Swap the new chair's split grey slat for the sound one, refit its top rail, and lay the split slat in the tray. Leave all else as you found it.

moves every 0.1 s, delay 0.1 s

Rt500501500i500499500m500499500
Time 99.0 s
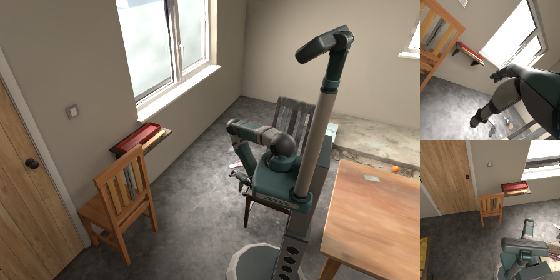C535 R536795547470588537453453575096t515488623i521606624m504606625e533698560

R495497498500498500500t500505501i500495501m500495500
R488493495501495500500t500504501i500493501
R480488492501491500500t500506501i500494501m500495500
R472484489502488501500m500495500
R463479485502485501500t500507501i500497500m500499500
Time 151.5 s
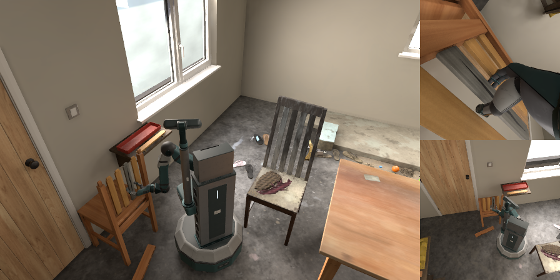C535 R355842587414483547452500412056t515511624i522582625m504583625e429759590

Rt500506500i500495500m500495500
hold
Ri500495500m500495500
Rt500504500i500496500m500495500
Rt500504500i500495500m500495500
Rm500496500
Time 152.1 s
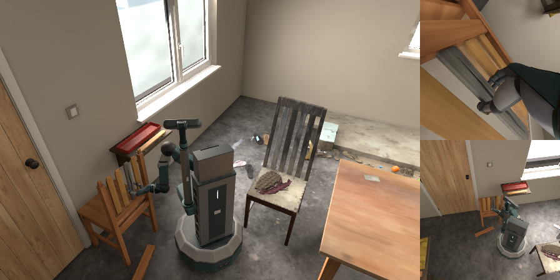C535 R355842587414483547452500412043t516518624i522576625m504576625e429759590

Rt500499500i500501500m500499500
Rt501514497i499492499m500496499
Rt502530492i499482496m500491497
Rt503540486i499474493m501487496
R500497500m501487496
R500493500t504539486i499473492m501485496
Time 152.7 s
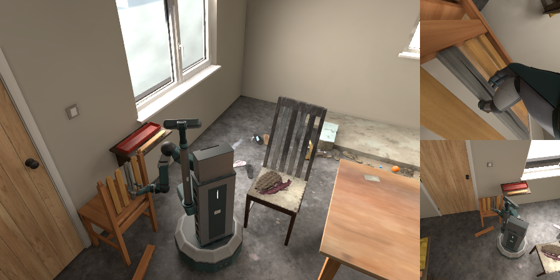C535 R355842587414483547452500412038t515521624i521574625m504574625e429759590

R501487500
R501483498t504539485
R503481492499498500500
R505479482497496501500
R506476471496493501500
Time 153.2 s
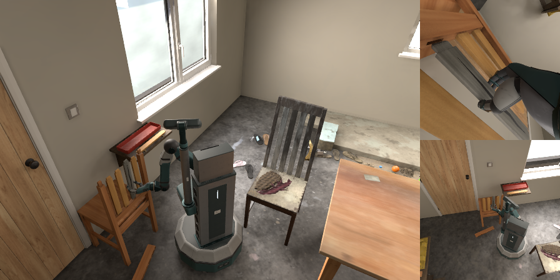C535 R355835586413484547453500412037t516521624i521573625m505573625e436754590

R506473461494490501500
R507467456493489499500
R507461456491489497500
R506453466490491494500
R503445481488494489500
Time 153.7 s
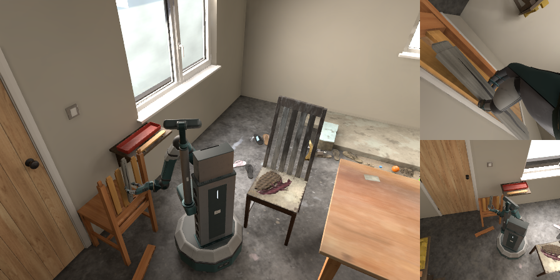C535 R359820567406489533468489406037t516521624i521573625m505573625e453744588

R501440497488498486500
R499440510489502484500
R496445520489505483500
R495450526489507483500
R493456530489509484500
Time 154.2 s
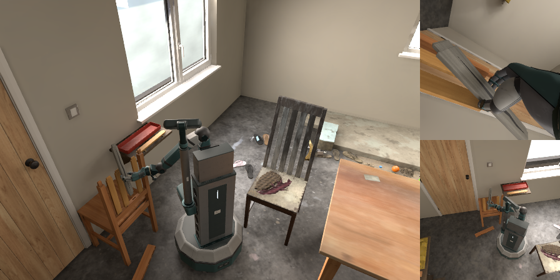C535 R358789568408523533462477410037t516521624i521573625m505573625e492737600

R491461533489510485500
R490467536489511486500
R489472539489512487500
R488476542489513488500
R486480543489514489500
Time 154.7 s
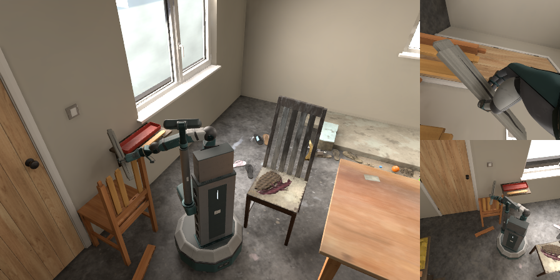C535 R354773584424550540442474423037t516521624i521573625m505573625e496737600

R485483545489514490500
R486487548490515491500
R487491550490515491500
R487495551490516492500
R487499553490516493500
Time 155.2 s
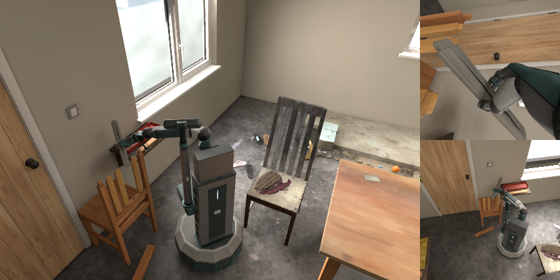C535 R347766607447572545420474446037t516521624i521573625m505573625e486736598

R488503556490516493500
R489508559490517493500
R490513561491517494500
R492517562492516494500
R494520561492515495500
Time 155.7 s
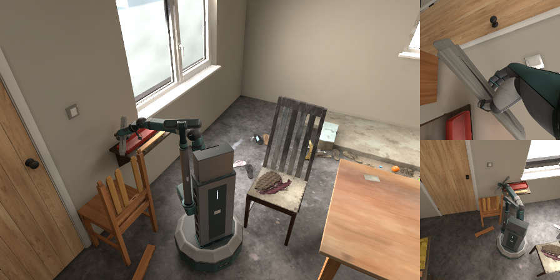C535 R342768635471586541405478477037t516521624i521573625m505573625e470738603

R495523560492515495500
R496525560493514496500
R496526559493514496500
R498526558493513496500
R499528558494513496500
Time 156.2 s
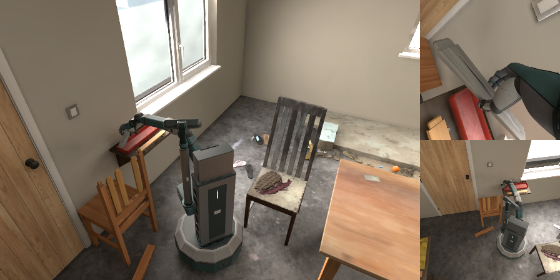C535 R339780665489594533401487507037t516521624i521573625m505573625e454744613

R500529557494512497500
R501531556494512497500
R501532555494512497500
R502532552495511498500
R502530545496509498500
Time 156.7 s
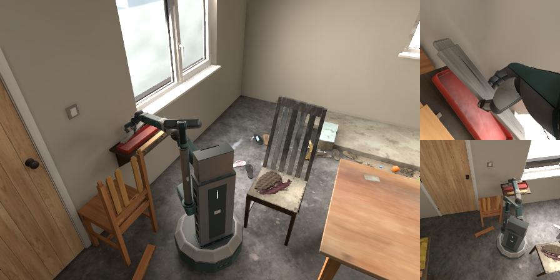C535 R338796693503598522405496531037t516521624i521573625m505573625e440757629

R502527536497507498500
R502525528498505499500
R502520519499503500500
R502514511500502500500
R501509504
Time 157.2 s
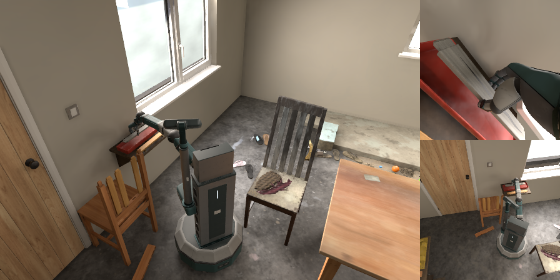C535 R339810710508599515409501542037t516521624i521573625m505573625e432771640

R501503501
hold
hold
hold
R501506501
R501514501501499499500
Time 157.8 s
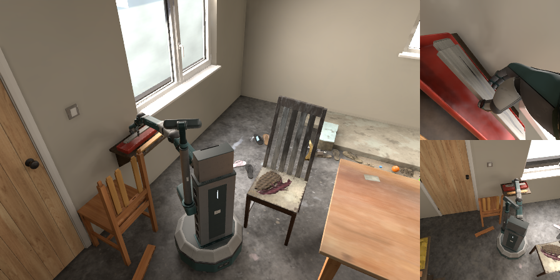C535 R339813711508599515409501542037t516521624i521573625m505573625e432771640

R502522500502498499500
R502524500502498499500
R502522500502498500500
R501518501
R501511501501499500500
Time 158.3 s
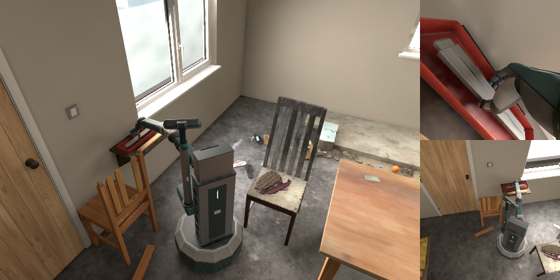C535 R340824711508598517408501540037t516521624i521573625m505573625e433769640

R501506501
hold
hold
Rt501521495i500487497m500492498
Rt500501500i500500501m500499500
Rt500498500i500502500m500502500
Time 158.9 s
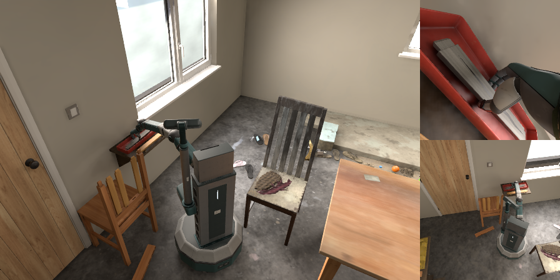C535 R340826711507598519408500539038t516520624i521573625m505574625e434769640

Rt500497500i500505500m500504500
R501502501t500490499i500512500m500511500
R501500501i500514500m500508500
R501495500t500494500i500513500m500504500
R501488500t500500501i500508500
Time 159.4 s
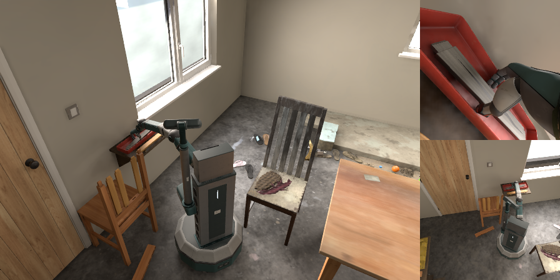C535 R340826711508598518408500539059t516510624i521585625m504583626e434769640

R504478499t500502500i500498500
R509473497499501500500i500494500
R522475491499502500500i500493500
R535482486499503500500
R542489483499504500500
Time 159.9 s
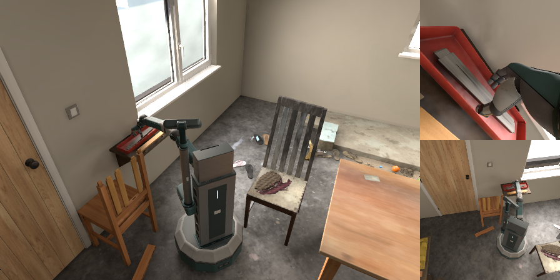C535 R346815709508598518409500541056t516511624i521583625m504583626e438764637

R541496483498504500500
R535501484498503500500
R528501487499503500500
R519501492
R512501496
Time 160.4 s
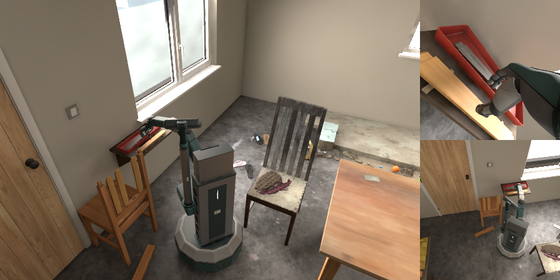C535 R365814701508598515411500546056t516511624i521582625m504582626e453748627

R506500499
R503500499
hold
R500500500
hold
hold
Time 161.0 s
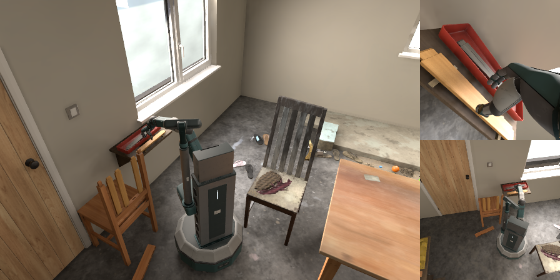C535 R367814700509598515411501546056t516511624i521582625m504582626e456747625

R501507495499501501500
R502514491
R502520491
R501523495499500500500
R500519498
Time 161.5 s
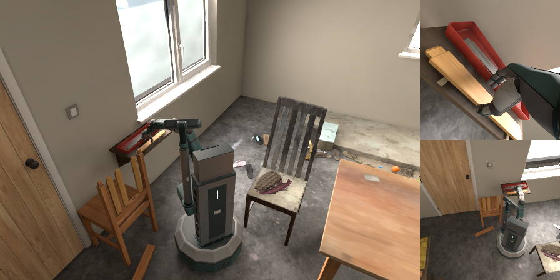C535 R368820697508599514412500547056t516511624i521582625m504582626e456746624

R500512499
hold
R500502500
R500501500
hold
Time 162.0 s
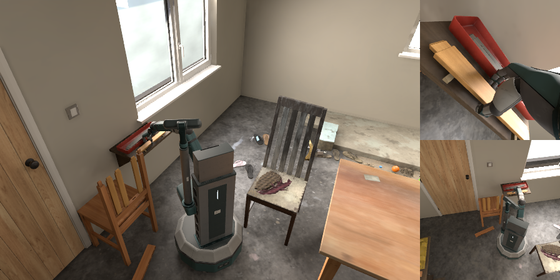C535 R368825697508599513412501547056t516511624i521582625m504582626e455747625

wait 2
Rt500505500i500495500m500495499
hold
Ri500495500m500495500
Rt499504500i500495500m500496500
Rt499504500i500495500m500496500
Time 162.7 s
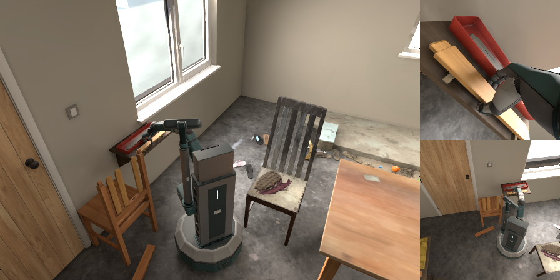C535 R368825697508599513412501547047t516515624i521578625m505578625e455747625

Ri500495500m500495500
Rt500504500i500501500
Rt501506500i500496500m500499500
Rt502522495i500486497m500495498
Rt503536488i499476493m500489496
R501496500t504540486i499474492m500487496
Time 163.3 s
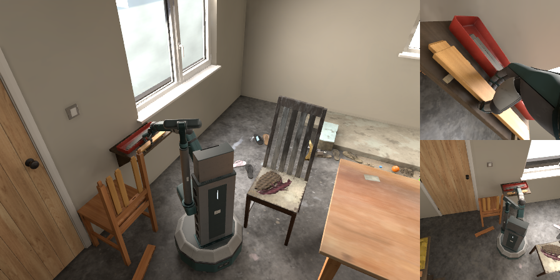C535 R368825697508599513412501547038t515519624i521573625m505574625e455747625

R501488498t504540485i499472491m500485495
R503479494501498499500
R507472489502495498500
R511466481503492497500
R515461473504489496500
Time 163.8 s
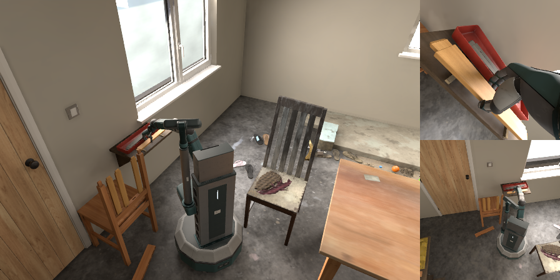C535 R370816693509598516410501543037t515521624i521573625m504573625e458745622

R519458465506486495500
R523457459506484494500
R522456455507481493500
R518458452507480493500
R513461450507479494500
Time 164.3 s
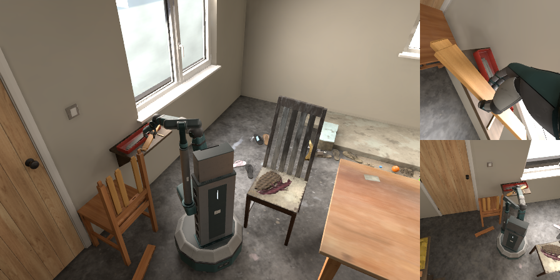C535 R380794674512594531402507516037t515521624i521573625m504573625e474738607

R509465450507479495500
R503468450507478496500
R498471450507478497500
R493474450507478498500
R490477450507478499500
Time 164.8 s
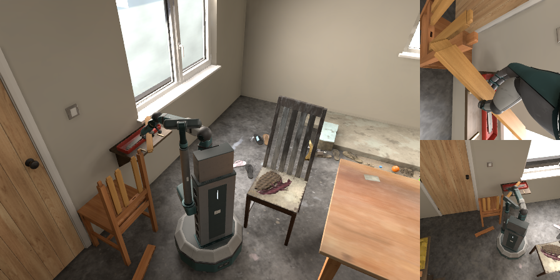C535 R383776649503588547403514479037t515521624i521573625m504573625e488736598

R488481449507478500500
R486485449507479502500
R485490448507479503500
R484494448507479505500
R483498448507479507500
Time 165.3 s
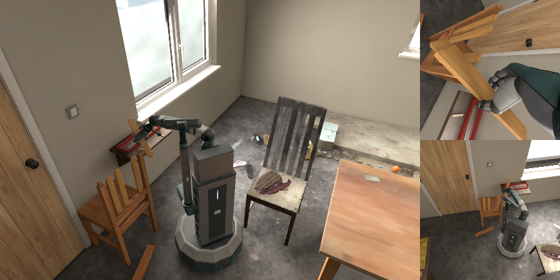C535 R376768624480581556418517446037t515521624i521573625m504573625e493737597

R482503447507479508500
R481508447507480509500
R480511447507480511500
R481514447507481513500
R482518448506482514500
